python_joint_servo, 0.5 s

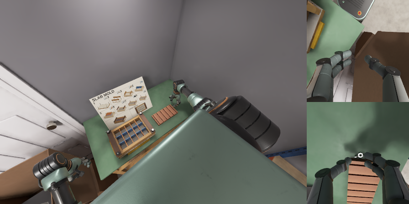R joints 13 38 55 38 -75 154, 430 -562 903, 0 0 -100, -100 -9 0, 29, tips 0 -24 145, 12 23 146, -12 23 146. L joints -3 1 108 1 -105 -62, 397 239 981, 0 0 -100, -46 89 0, 30, tips 0 24 146, 12 -23 147, -12 -23 146. Torso joints 934. Base. Camera 110 -49 1686, 46 -38 -80, -63 -77 0
right.servo_j([0.232, 0.658, 0.955, 0.662, -1.310, 2.679])
right.gripper.move(0.029)
right.move_thumb(0.000, -0.024, 0.145)
right.move_index(0.012, 0.023, 0.146)
right.move_middle(-0.012, 0.023, 0.146)
left.servo_j([-0.055, 0.010, 1.893, 0.011, -1.836, -1.089])
left.gripper.move(0.030)
left.move_thumb(0.000, 0.024, 0.146)
left.move_index(0.012, -0.023, 0.147)
left.move_middle(-0.012, -0.023, 0.146)
torso.move(0.934)
base.move(0.000, 0.000, 0.000)

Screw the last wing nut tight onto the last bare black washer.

right.servo_j([0.314, 0.592, 0.755, 0.605, -1.199, 2.567])
left.servo_j([-0.057, 0.010, 1.896, 0.011, -1.836, -1.089])
left.move_middle(-0.012, -0.023, 0.147)
